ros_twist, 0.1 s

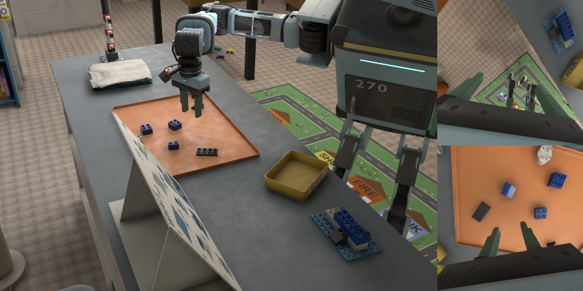R 405 -510 105, 1 1 -100, -23 -97 -1, 43. L 428 204 235, 0 0 -100, 0 -100 0, 110. Base. Camera 1453 130 780, -74 -39 -55, -46 89 0

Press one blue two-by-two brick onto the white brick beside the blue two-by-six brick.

right_twist: {linear: {x: -0.085, y: -0.226, z: -0.038}, angular: {x: 0.01, y: 0.00, z: -0.28}}
right_gripper: {position: 0.043}
left_twist: {linear: {x: 0.000, y: 0.000, z: 0.000}, angular: {x: 0.00, y: 0.00, z: 0.00}}
left_gripper: {position: 0.110}
cmd_vel: {linear: {x: 0.000, y: 0.000}, angular: {z: 0.00}}
